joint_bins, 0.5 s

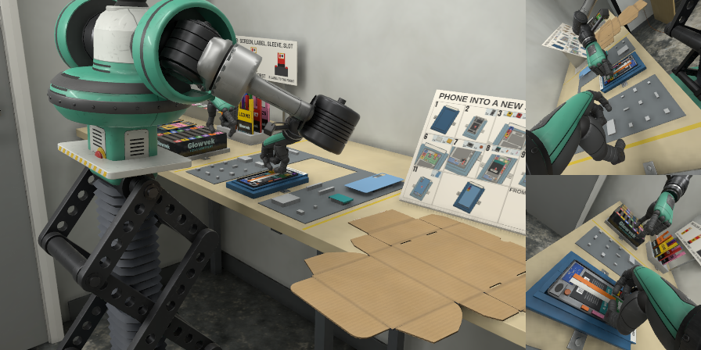R joints 58 38 -77 99 84 -48 -40, 419 9 31, 4 8 -100, 3 100 8, 3, tips 17 33 106, 18 60 108, 6 43 74, -10 40 65, -22 39 59. L joints 97 75 -113 108 119 -49 -65, 410 247 97, 1 0 -100, -18 98 0, 40, tips 15 -10 115, 15 -85 116, 7 -44 74, -9 -40 65, -21 -39 59. Torso joints 306. Base. Camera -534 -1125 522, 59 74 -32, 78 -63 -1

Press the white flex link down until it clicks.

126 131 118 140 118 133 144 9 128 128 128 128 128 128 128 128 128 128 128 128 128 128 128 128 128 128 128 128 128 128 106 128 128 128 128 128 128 128 128 128 128 128 128 128 128 128 128 128 128 128
